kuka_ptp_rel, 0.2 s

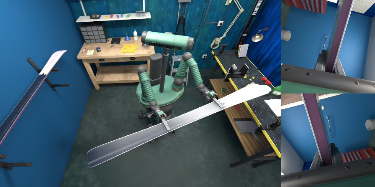R joints -38 -11 -46 141 -11 -43 90, 564 -247 247, 100 0 0, 0 -1 -100, 17. L joints -34 -9 -44 140 -15 -43 95, 569 253 244, 100 -1 0, 0 0 100, 14. Torso joints 521. Base. Camera 879 -553 1176, -61 21 -77, 38 92 -5

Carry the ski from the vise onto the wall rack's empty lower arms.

R: PTP_REL {A1 0.04, A2 -0.18, A3 0.10, A4 0.09, A5 0.10, A6 0.04, A7 -0.19}
R: GRIP(0.2)
L: PTP_REL {A1 0.04, A2 -0.16, A3 0.04, A4 0.08, A5 0.01, A6 0.03, A7 -0.10}
L: GRIP(0.0)
SET_base({forward 12.7, left -3.5, turn_left -6.58})
